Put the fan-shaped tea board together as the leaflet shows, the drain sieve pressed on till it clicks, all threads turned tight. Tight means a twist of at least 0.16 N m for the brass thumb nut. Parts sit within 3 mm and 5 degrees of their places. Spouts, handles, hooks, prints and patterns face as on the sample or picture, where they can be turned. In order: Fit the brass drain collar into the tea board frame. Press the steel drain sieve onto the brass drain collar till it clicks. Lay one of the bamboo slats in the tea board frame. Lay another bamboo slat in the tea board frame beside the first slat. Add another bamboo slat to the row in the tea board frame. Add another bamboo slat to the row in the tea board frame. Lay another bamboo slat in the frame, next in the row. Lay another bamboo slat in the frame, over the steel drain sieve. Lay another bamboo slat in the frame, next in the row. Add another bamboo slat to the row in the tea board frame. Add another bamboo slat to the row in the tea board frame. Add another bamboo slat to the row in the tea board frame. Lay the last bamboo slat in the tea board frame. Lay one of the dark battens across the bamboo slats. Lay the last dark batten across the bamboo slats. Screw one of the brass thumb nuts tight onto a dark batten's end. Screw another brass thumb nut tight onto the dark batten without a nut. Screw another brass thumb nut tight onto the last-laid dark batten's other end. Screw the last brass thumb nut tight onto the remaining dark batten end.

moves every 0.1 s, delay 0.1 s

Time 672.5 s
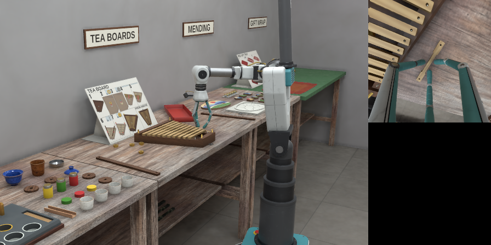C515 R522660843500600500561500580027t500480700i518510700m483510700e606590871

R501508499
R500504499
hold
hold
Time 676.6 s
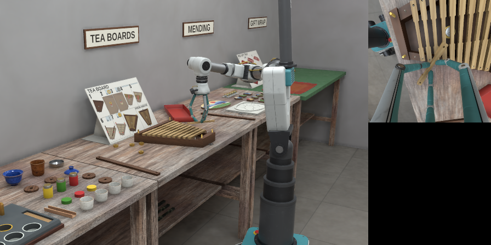C515 R522645811500600500453500588020t500495699i518514700m482514700e588590867

R501499473500476500500
R501500473500476500500
R500500473500476500500
R501500473500475500500
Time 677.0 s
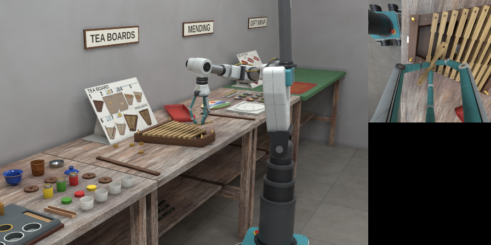C515 R522645804500600500433500574020t500495699i518514700m482514700e583591866

R501501474500476500500
R501502473500478500500e484501494
R501506472500485500500
R501509471
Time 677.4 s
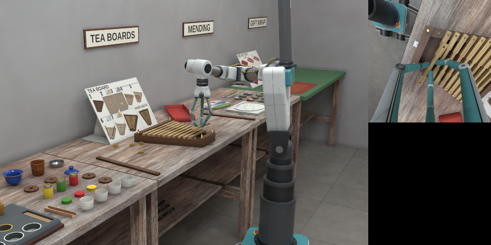C515 R523646794500600500414500552020t500495699i518514700m482514700e575592862

R500512479500497500500
R500513488
R501509495
hold
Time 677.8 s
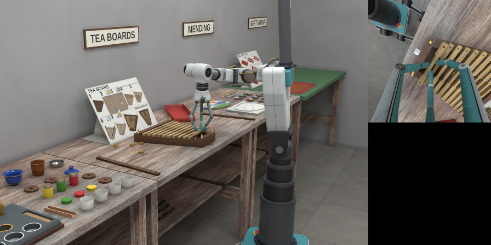C515 R523650789500600500413500549020t500495699i518514700m482514700e572594860

hold
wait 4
R501500498500499500500
R501501497
R501502497
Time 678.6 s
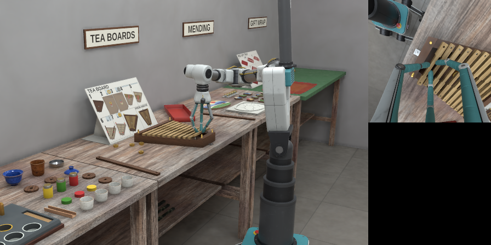C515 R523651789500600500413500549020t500495699i518514700m482514700e572595860

hold
R500503498
R500504499
R500506499
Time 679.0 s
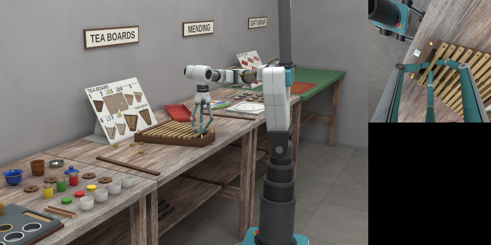C515 R523652788500600500413500549020t500495699i518514700m482514700e572595860

R501506499
R501505499
hold
R500501498
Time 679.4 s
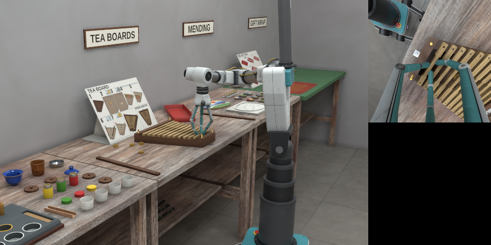C515 R523654788500600500413500549020t500495699i518514700m482514700e573596860

hold
hold
R500500499t500499501i500498500m500498500
R499500500t500501500i501500500m501500500
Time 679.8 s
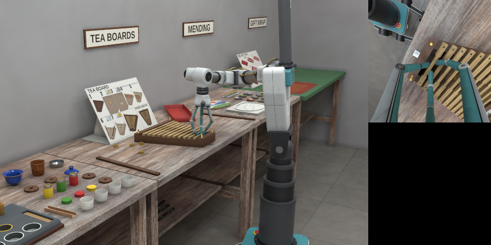C515 R523654788500600500413500549020t500495699i518514700m482514700e572596860

Rt500500499i501501500m499501500
Rt500500499i502501500m498501500
Rt500499499i502501500m497501500
Rt500498500i503502500m497502500
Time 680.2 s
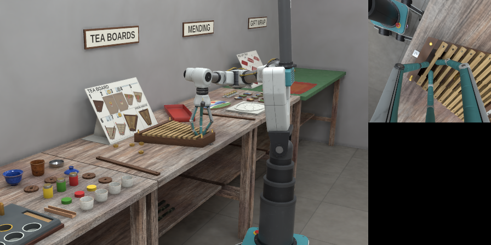C515 R523655789500600500413500549023t500492699i519515700m482514700e573596860

Rt500497500i504503500m495503500
Rt500497500i504504500m495504500
R500494499t500490500i507504500m493505500
R500485499t500479501i510505500m490506500
R499476506501506500500t500477502i510505500m490505500
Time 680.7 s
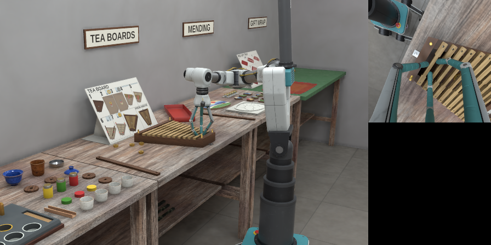C515 R523654789500600500413500549033t500487698i524515700m476515700e572596860

R499471519501518500500t500481502i507503500
R500474533500530500500t500499501i499498500m501498500
R502483545500537500500t500506500i494496500m506496500
R505492551500540500500t500507500i493496500m507495500
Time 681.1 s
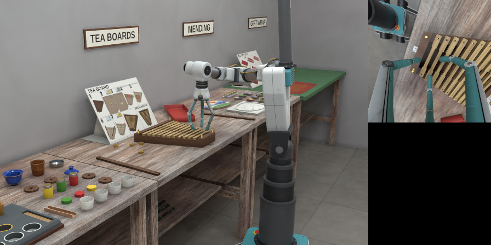C515 R522646794500600500422500562058t500467700i532519700m468519700e575592862

R509497553500540500500i494496500m506496500
R514499553500540500500i496497500m504497500
R517499552501541500500
R519498552501541500500
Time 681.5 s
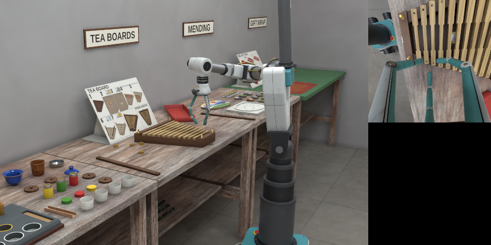C515 R525645814500600499464501593040t500474700i523513700m477513700e594588869

R520498552501541500500
R520498552500540500500
R521499551500540500500
R521499551500540500500
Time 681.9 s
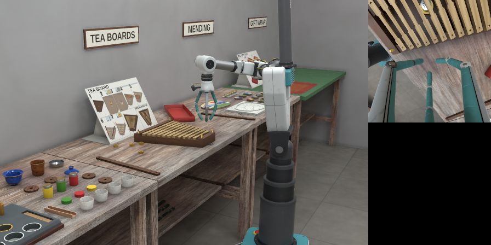C515 R530644830500600500505500600039t500474700i523513700m477513700e607585871

R521499551501541500500
R522499551501541500500
R522498551501541500500
R522498551501540500500
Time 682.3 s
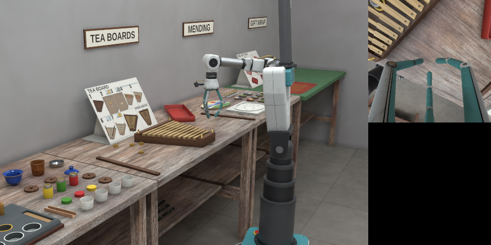C515 R537645848500600499550501587039t500474700i523513700m477513700e622581872

R521498551501540500500
R521498551500540500500
R521498551500541500500
R522499551501541500500
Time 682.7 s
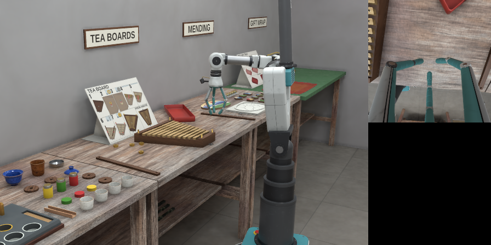C515 R543644865500600499584500554039t500474700i523513700m477513700e632576871

R521499551501541500500
R521498551501540500500
R521498551501540500500
R522498551501540500500
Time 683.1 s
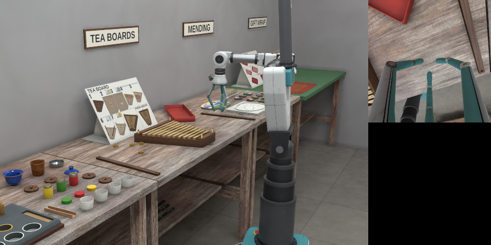C515 R550644883500600499600500509039t500474700i523513700m477513700e638573869

R522499551501540500500
R521500551501541500500
R521502551501541499500
R521506549500541499500
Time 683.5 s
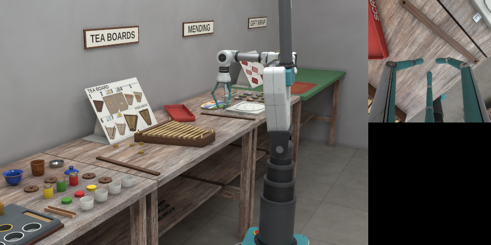C515 R557645901500600500593500463039t500474700i523513700m477513700e641571869

R521512548501540500500
R518518541501533500500
R513525530501521500500
R508526518501510500500
